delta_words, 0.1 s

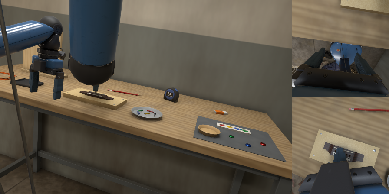R -177 237 898, -10 87 48, 98 0 19, 0. L -325 244 750, -3 100 -4, 94 1 -34, 94. Camera 293, 4 26 96, 99 -16 0

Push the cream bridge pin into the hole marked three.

R down 8 near 1 tipaway 0 open 3 L right 0
